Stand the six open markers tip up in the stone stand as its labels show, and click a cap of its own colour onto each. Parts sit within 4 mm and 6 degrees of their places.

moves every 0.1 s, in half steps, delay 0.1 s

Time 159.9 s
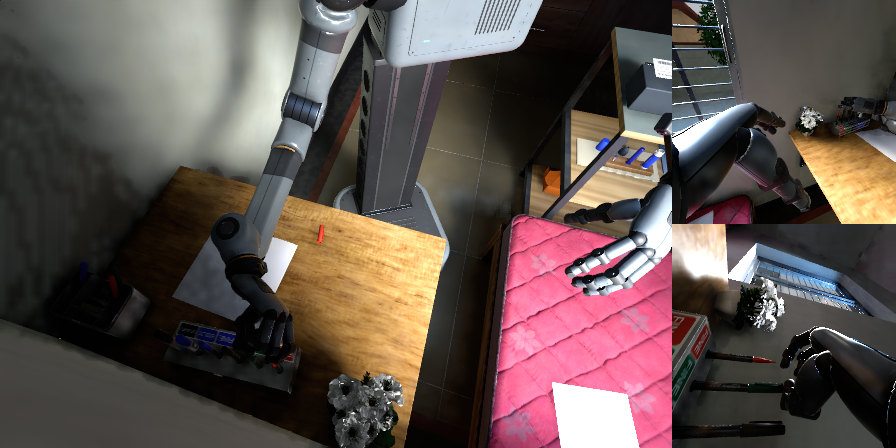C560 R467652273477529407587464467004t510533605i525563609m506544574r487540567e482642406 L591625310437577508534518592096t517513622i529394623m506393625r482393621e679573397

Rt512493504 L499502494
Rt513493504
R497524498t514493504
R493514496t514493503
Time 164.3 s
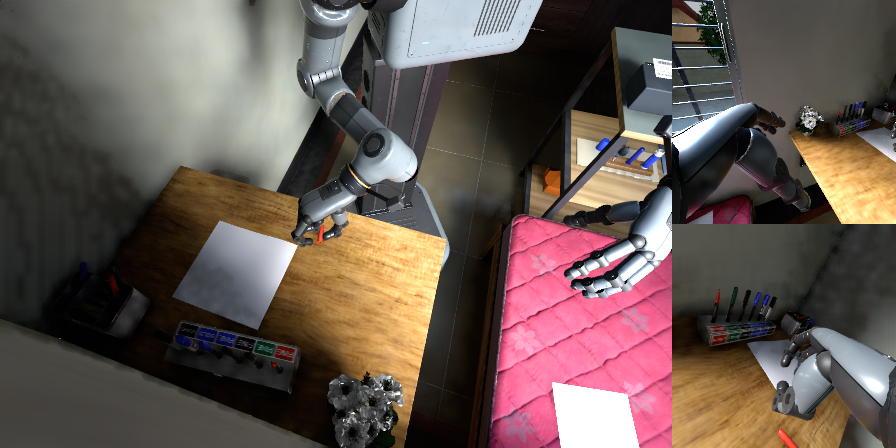C560 R489661333483596476405478479010t517528608i526565609m506544574r487540567e490639432 L590625309437577508534518592096t517513622i529394623m506393625r482393621e679573397

R505528553499532483500
R505528553498534485500
R504530550498534485500
R502532549496534483500e523484531
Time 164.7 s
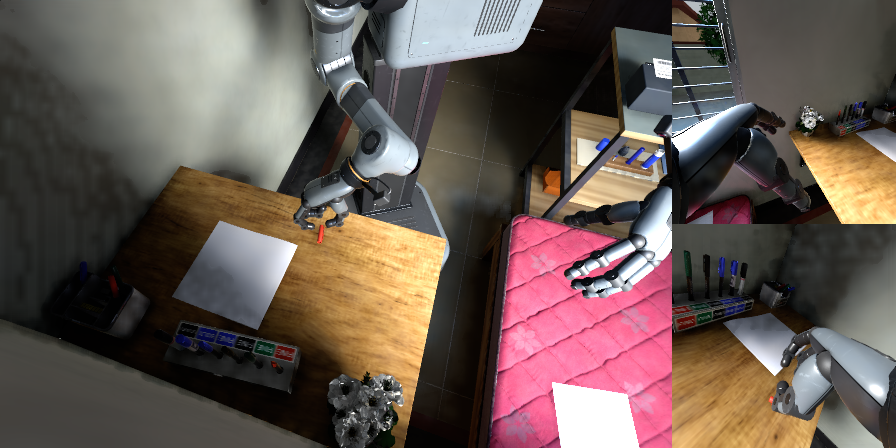C560 R490667345490597478400491504010t517528608i526565609m506544574r487540567e498637440 L591625309437577508534518592096t517513622i529394623m506393625r482393621e679573397

R502532549495534485500e502484527
R502534546495532485500e497486524
R500536540494532487500e492486521
R501536529495524490500e493490515
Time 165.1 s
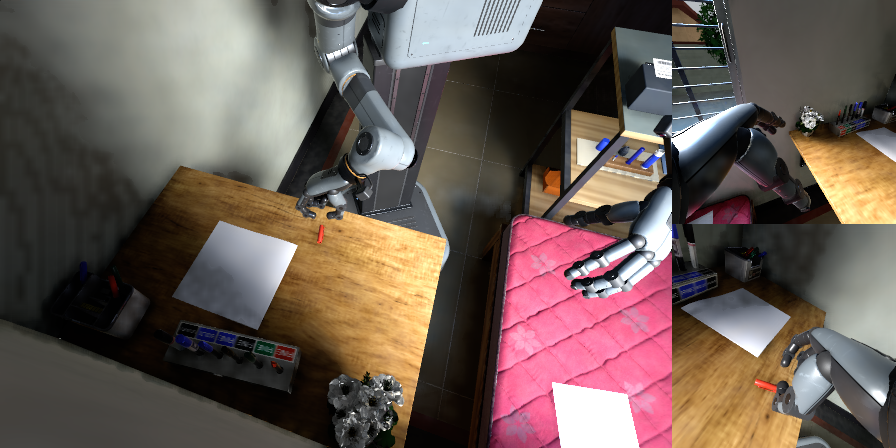C560 R491675355496597475404503529010t517528608i526565609m506544574r487540567e501633447 L590625309437577508534518592096t517513622i529394623m506393625r482393621e679573397

R500532519497514493500
R501518510
R501506503
hold
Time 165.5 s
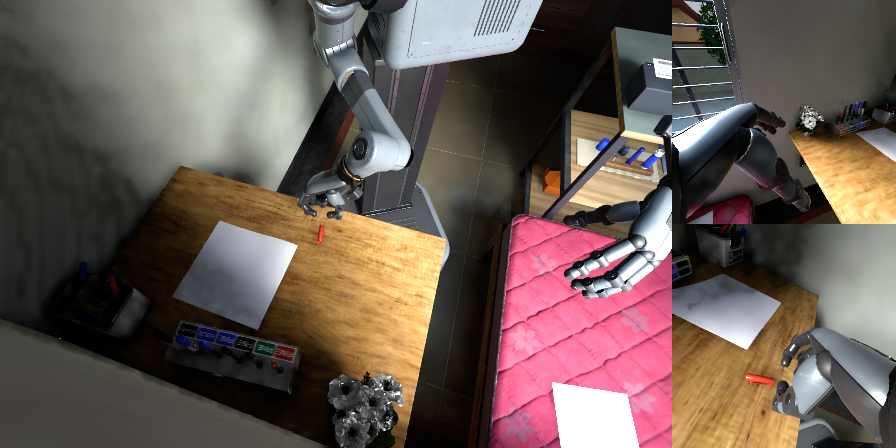C560 R491680359497596473408508537010t517528608i526565609m506544574r487540567e500631450 L590625309437577508534518592096t517513622i529394623m506393625r482393621e679573397

hold
hold
R497526486e490510482
R493550474500502500500e471520467
R493548481e472516473
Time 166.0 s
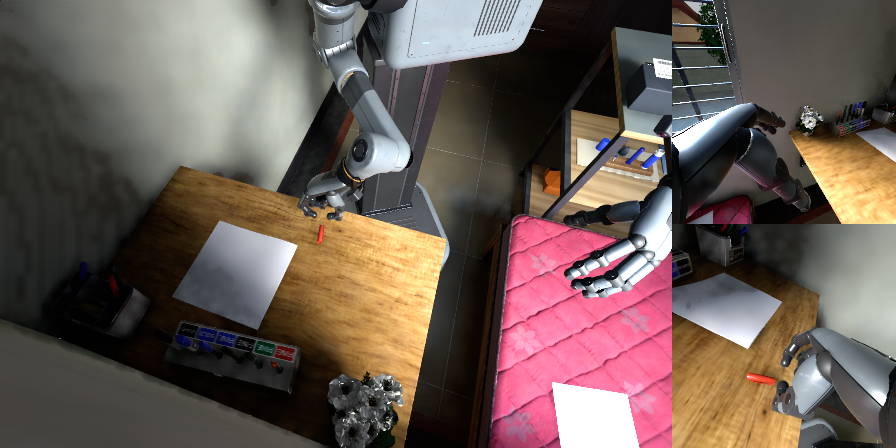C560 R491683358497596474408508537010t517528608i526565609m506544574r487540567e500632448 L591625309437577508534518592096t517513622i529394623m506393625r482393621e679573397

R494534494t500503500i500497500
R499520502t500505500i500494500
R501512503
R502508501i500495500
